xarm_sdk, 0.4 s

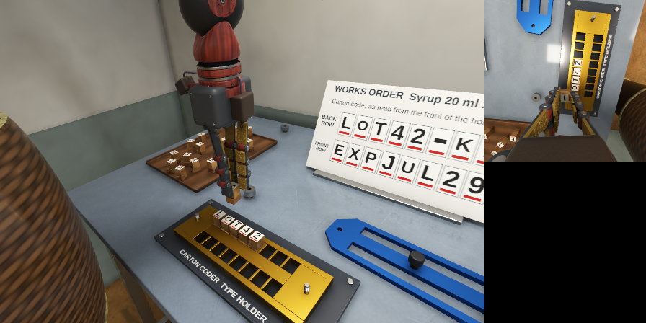R 338 -282 109, 1 2 -100, -96 27 0, 19. Base. Camera -24 -451 370, 81 33 -49, 32 -94 -9
arm.set_servo_cartesian([337.5, -282.1, 108.5, -179.9, 1.1, -105.6])
arm.set_gripper_position(123)
base.move(0.0, 0.0, 0.0)

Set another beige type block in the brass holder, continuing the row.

arm.set_servo_cartesian([280.0, -354.8, 98.3, -180.3, 0.4, -112.8])
arm.set_gripper_position(73)
base.move(0.1, 0.0, 0.0)
